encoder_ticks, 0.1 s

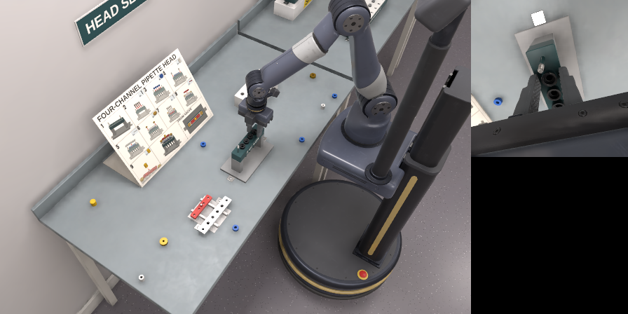R joints -39 31 99 -1 50 -51, 372 253 117, 1 -1 -100, -100 -1 -1, 29. Torso joints 549. Base. Camera -124 1115 1262, 34 -51 -79, -83 -56 1
1602,2404,3174,2041,2613,1465,29,549,0,0,2048

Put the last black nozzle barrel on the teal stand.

1602,2404,3174,2041,2613,1465,33,549,0,0,2048
